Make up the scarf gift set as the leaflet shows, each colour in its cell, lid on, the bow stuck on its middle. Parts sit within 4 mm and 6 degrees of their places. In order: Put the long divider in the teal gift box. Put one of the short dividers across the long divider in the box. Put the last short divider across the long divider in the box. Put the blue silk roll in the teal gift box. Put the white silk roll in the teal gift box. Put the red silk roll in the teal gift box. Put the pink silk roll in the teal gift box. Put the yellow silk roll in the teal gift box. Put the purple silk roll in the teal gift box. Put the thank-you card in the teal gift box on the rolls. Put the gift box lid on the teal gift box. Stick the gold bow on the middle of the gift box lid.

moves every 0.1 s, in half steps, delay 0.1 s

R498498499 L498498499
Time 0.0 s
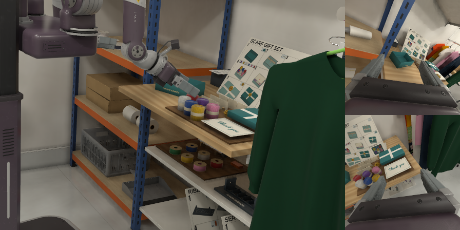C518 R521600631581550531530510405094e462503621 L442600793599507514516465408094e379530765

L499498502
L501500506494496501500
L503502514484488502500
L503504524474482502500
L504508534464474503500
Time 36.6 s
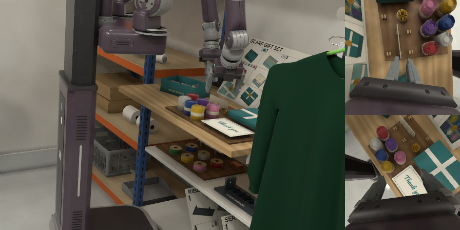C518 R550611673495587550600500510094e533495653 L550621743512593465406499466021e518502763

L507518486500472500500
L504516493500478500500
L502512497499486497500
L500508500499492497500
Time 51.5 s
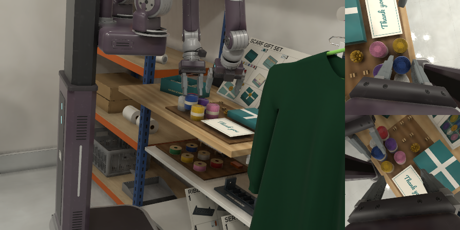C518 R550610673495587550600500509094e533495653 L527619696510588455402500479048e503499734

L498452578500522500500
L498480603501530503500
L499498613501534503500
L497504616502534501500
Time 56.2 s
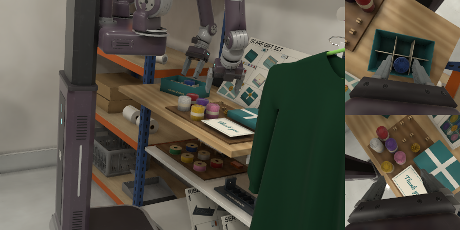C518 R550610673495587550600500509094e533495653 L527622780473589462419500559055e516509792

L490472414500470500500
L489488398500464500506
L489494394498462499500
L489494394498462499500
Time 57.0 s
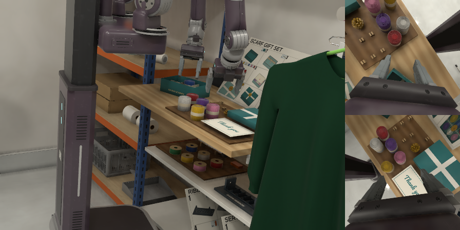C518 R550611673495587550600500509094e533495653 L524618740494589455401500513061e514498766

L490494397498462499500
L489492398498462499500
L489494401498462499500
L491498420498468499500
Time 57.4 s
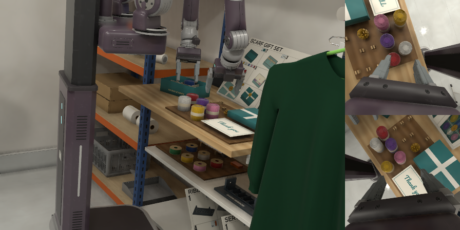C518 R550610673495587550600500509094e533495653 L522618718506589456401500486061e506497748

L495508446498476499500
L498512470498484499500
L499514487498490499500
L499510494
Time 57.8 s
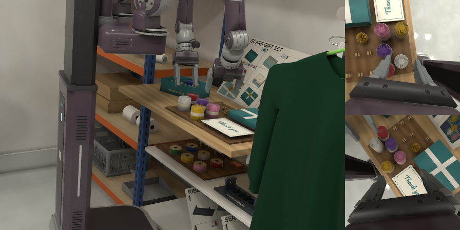C518 R550610673495587550600500509094e533495653 L521620711512589457404500473061e503500741

L498504499500498500500
L497500501
hold
hold
hold
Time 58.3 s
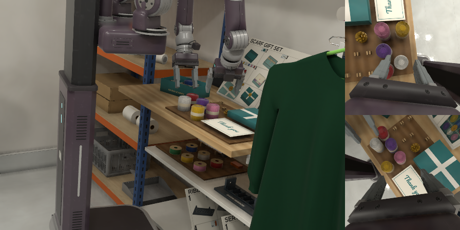C518 R550610673495587550600500509094e533495653 L521621710513589457404500472061e503500741

L498510499
L499524497
L499530497498500499500
L499530497
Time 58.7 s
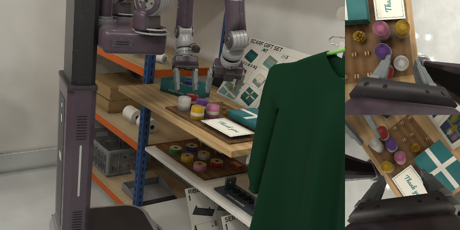C518 R550610673495587550600500509094e533495653 L522625710513589457404500472061e504505740

L498526499
L498520499
L499514502
L497510501
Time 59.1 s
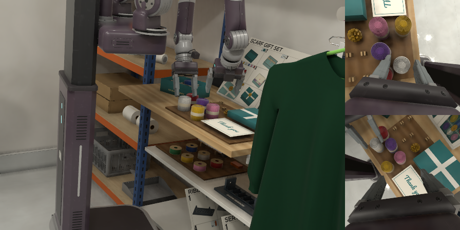C518 R550610673495587550600500509094e533495653 L522630709513589456404500472061e505509739

L497504501
hold
L499498502
L499498502500500500482
hold
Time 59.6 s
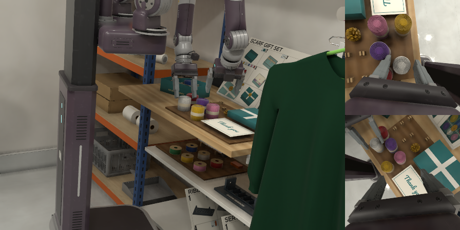C518 R550610673495587550600500509094e533495653 L522630709513589456404500472050e506510739

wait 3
L497500501500500500494
hold
hold
L497480501
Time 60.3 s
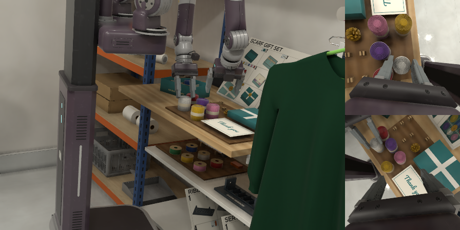C518 R550610673495587550600500509094e533495653 L522630709513589456404500472048e506510739

L497458501
L498428503
L497412508500502500500
L498420528500510500500
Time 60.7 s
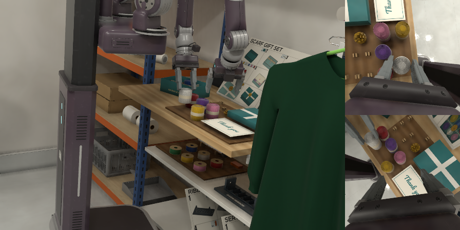C518 R550610673495587550600500509094e533495653 L522617710513589456404501472048e501498741

L500446553500522500500
L502474576499530502500
L502494590501536503500
L502504598502538501500
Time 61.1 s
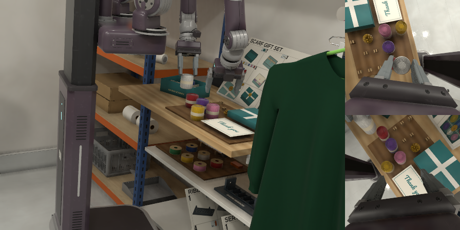C518 R550610673495587550600500509094e533495653 L522610723504589454400500492048e505491753

L502506598500538500500
L502506598500538500500
L501506599503538499500
L501504599503538499500
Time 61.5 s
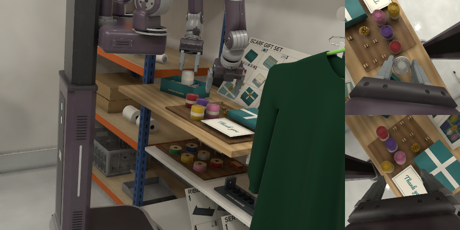C518 R550610673495587550600500509094e533495653 L523611744492589454402501519048e511493769

L501504599502538501500
L501506599502538501500
L501506599502538501500
L502504598503538499500
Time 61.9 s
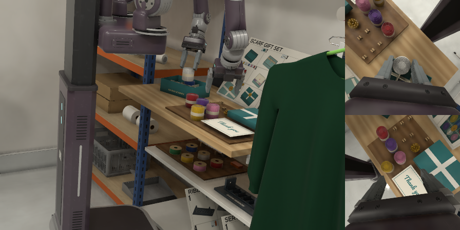C518 R550610673495587550600500509094e533495653 L524612764480588458410501544048e513496782

L500504589503534499500
L499504569502526501500
L501502549502520501500
L499502531503514499500
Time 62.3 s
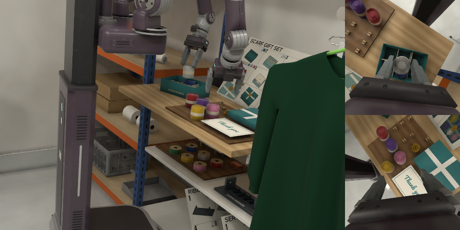C518 R550610673495587550600500509094e533495653 L524613778472588463421500561048e513499789

L499500519501508498500
hold
hold
L499500502
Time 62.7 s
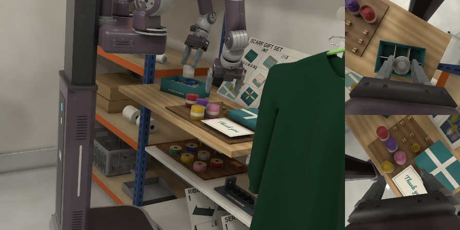C518 R550610673495587550600500509094e533495653 L524613781471589464423500564048e513499790

hold
hold
L497498501
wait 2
L487498487
L476500472
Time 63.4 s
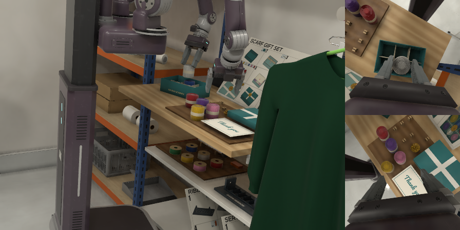C518 R550610673495587550600500509094e533495653 L524613781471589464423500564048e513499790

L466506460
L464514461
L475530473
L489544491500498500500
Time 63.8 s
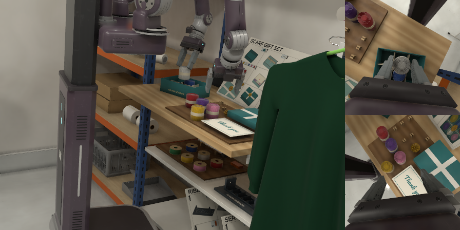C518 R550610673495587550600500509094e533495653 L518617772471589465423500564048e514499786

L498552499
L499552502
L497542501
L497532501
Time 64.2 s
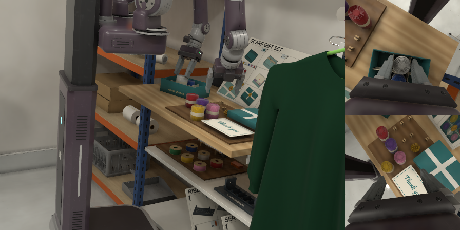C518 R550610673495587550600500509094e533495653 L518627772471589464423500563048e517509787

L497522501
L499516502
hold
hold
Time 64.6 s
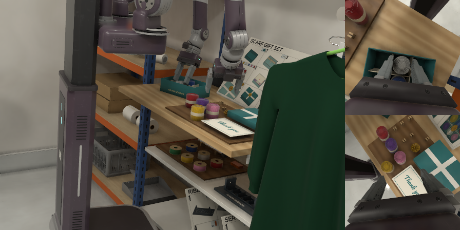C518 R550610673495587550600500509094e533495653 L518631772471589464422500563048e519512788

L497498501
hold
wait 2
L497498501500500500510
L497498501500500500507
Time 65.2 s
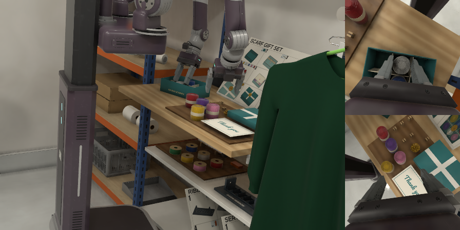C518 R550610673495587550600500509094e533495653 L518631772471589464422500563048e519512788

hold
hold
L498490499
L498472499
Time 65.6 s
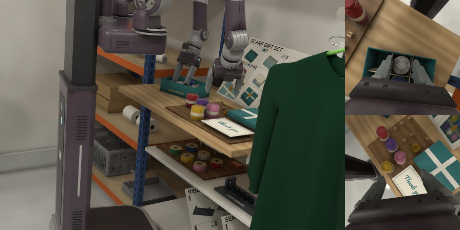C518 R550610673495587550600500509094e533495653 L518631772471589464422500563055e518512788

L499454494500496500500
L500444486500490500500
L503452473500482500500
L506472458500472500500
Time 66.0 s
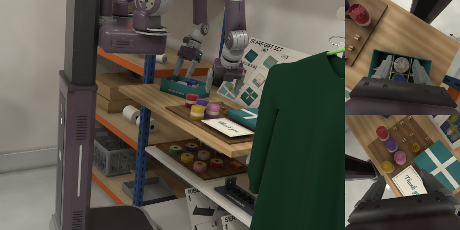C518 R550610673495587550600500509094e533495653 L518622770473589463419500559055e515502785

L509488451497466501506
L510494449497464501500
L510496449498462499500
L510496449500462500500
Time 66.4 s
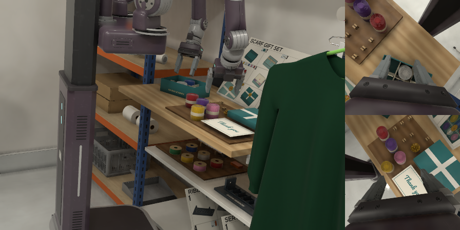C518 R550610673495587550600500509094e533495653 L520619760482589458408500538061e514500780

L510496449500464500500
L512496450498464499500
L510496449498462499500
L510496449498462499500
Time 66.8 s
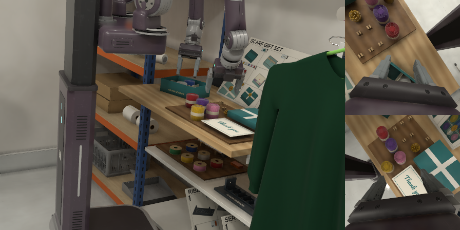C518 R550610673495587550600500509094e533495653 L523619749494589455401500513061e513499773

L511496452498464499500
L511496452498464499500
L512496450498462499500
L512496450501462498500
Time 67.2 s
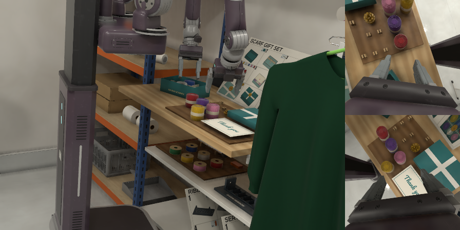C518 R550610673495587550600500509094e533495653 L525618739506589455401500486061e510498764

L511496452501464498500
L510496453498464499500
L510498456498464499500
L508502462498466499500
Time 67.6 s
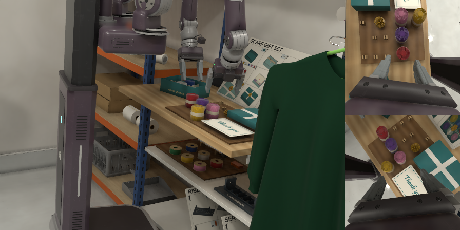C518 R550610673495587550600500509094e533495653 L528618727519589459409500458061e505498754

L506506473498472499500
L503510485500478500500
L502510494500486500500
L501506498500492500500
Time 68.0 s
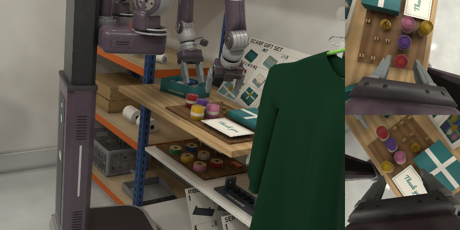C518 R550610673495587550600500509094e533495653 L530620723525589463418500443061e502500749

L500504500500496500500
hold
hold
L497498501
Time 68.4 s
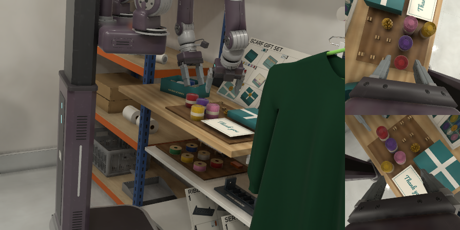C518 R550610673495587550600500509094e533495653 L530621723526589463419500442061e502501748

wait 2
L498510499
L499524497499500497500
L498532499
L500530500
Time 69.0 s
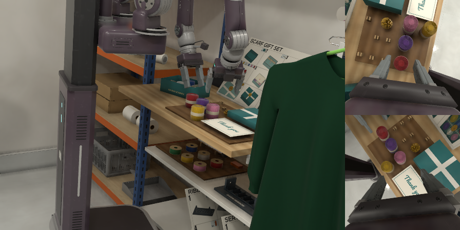C518 R550610673495587550600500509094e533495653 L530624722527589463419500442061e503505747

L500524500
L497520501
L496516502
L497510501
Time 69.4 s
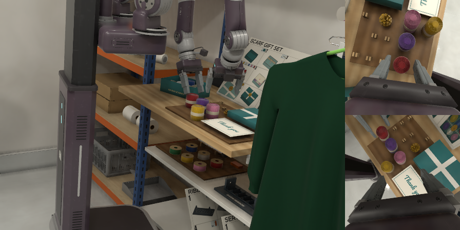C518 R550610673495587550600500509094e533495653 L530630722527589463419500442061e505510747

hold
L497500501
hold
L499498502500500500482
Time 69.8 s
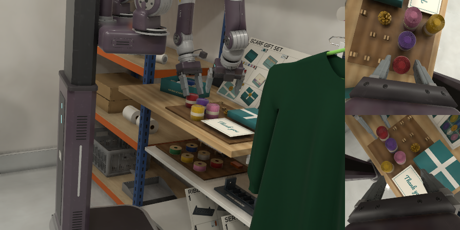C518 R550610673495587550600500509094e533495653 L530631722527589463419500442061e505510747

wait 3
L497500501500500500494
hold
hold
L497482501
L497460501
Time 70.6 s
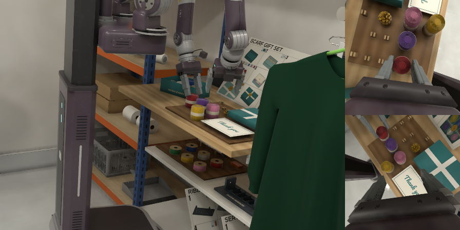C518 R550610673495587550600500509094e533495653 L530630722527589463419500442048e505509747

L499432502
L497418508500498500500
L499422531500496500500
L501440559499492502500
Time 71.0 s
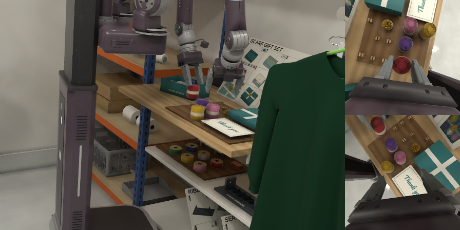C518 R550610673495587550600500509094e533495653 L530616723528589464419501441048e499495750

L505468585499488502500
L507492601500486500500
L506504605501486498500
L505506607501486498500
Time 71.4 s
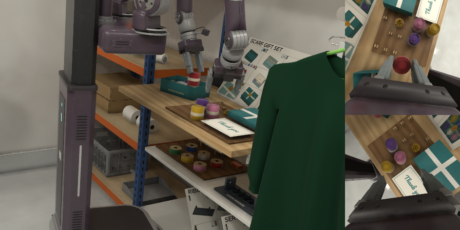C518 R550610673495587550600500509094e533495653 L532611741530589465424500435048e499492764

L505506607502486501500
L503506606502484501500
L504506602503486499500
L504506592501488498500
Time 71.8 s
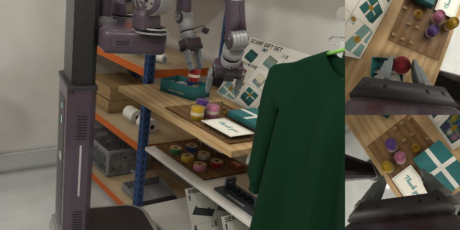C518 R550610673495587550600500509094e533495653 L533612762533589468431499427048e500493779

L502504569500490500500
L501502549502492501500
L502500530
L499500519501498498500
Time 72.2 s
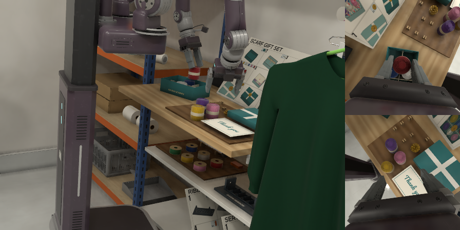C518 R550610673495587550600500509094e533495653 L534613775535589470436500423048e500494787

hold
L498498503500498500500
hold
hold
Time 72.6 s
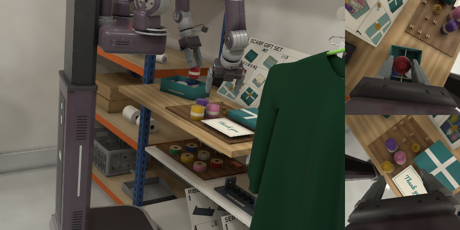C518 R550610673495587550600500509094e533495653 L534613777535589471437500423048e499494788

hold
L515500496
L533502491
L541514489
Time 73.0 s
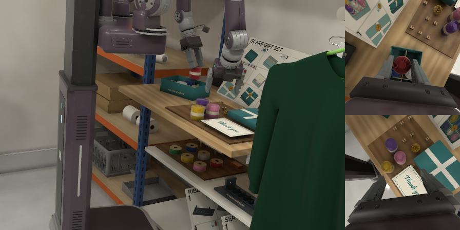C518 R550610673495587550600500509094e533495653 L537614776535589471437500423048e502494786

L536528490
L519542496501498498500
L504548501
L497544501
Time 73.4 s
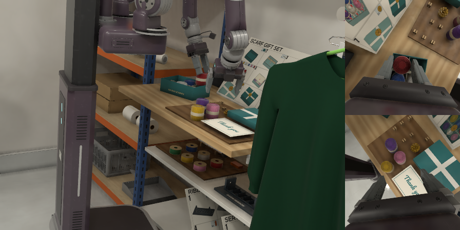C518 R550610673495587550600500509094e533495653 L542623775535589471437500422048e507502786

L496536502
L497524501
L497516501
L497506501
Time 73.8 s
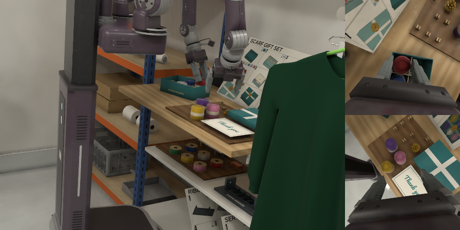C518 R550610673495587550600500509094e533495653 L542628775536589472437500422048e508508786

hold
L497498501
hold
hold
L497500501500500500510
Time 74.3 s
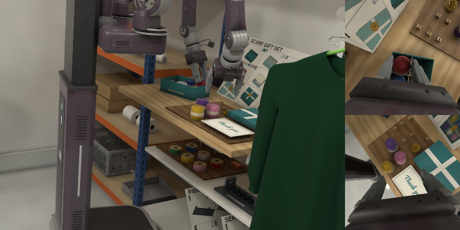C518 R550610673495587550600500509094e533495653 L542628775536589472437501422048e508509786

L497500501500500500505
hold
hold
L497488501
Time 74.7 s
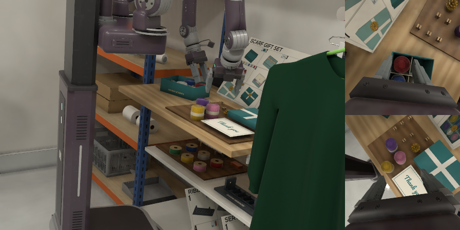C518 R550610673495587550600500509094e533495653 L542628775536589472437501422053e508509786

L497468501
L500456483500502500500
L503460449498508499500
Re499500502 L505472417498512499500e509474443
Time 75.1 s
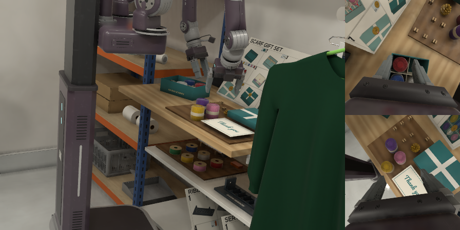C518 R550610673495587550600500509094e533495653 L543621770535589471436501424053e507502782

L505484400498514499500
L506492391498516499508
L505494388498516499500
L504494390498516499500
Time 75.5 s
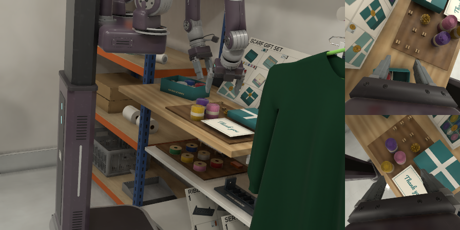C518 R550611673495587550600500509094e533495653 L544619748533589467428501431061e508500767

L504496390497518501500
L504496390497518501500
L504496390498516499500
L504494390497516498500
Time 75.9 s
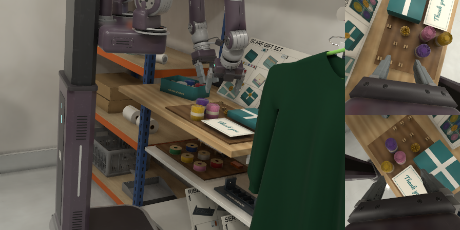C518 R550610673495587550600500509094e533495653 L546619725528589464420501439061e509501751

L505494388497516498500
L505494392497516501500
L505494395497516501500
L506498412498514499500
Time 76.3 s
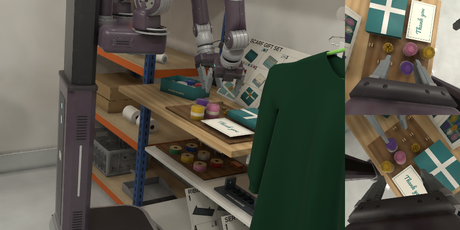C518 R550610673495587550600500509094e533495653 L547618700523588459413500450061e509502737

L505506436498512499500
L501512462
L500512483498504499500
L499508494
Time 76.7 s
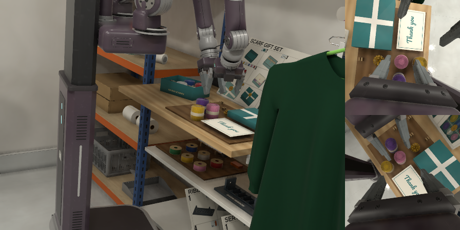C518 R550610673495587550600500509094e533495653 L548620693522588458411500454061e509506732

L498504499498502499500
hold
L499498502
hold
hold
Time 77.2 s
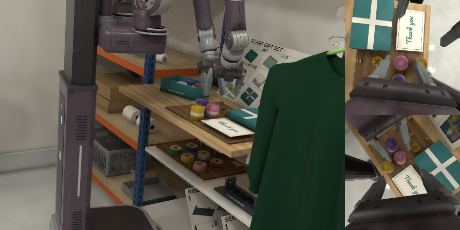C518 R550610673495587550600500509094e533495653 L548621693522588457411500455061e510506732

hold
L500516500
L501534498
L499538497
L498532499
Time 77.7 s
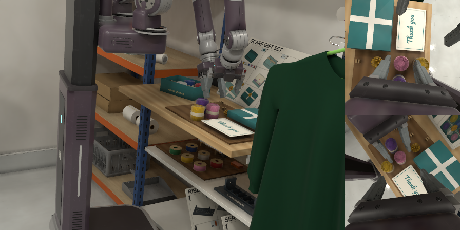C518 R550610673495587550600500509094e533495653 L548625692522588457411500455061e511512731

L497524501
L499516502
L499508502
hold
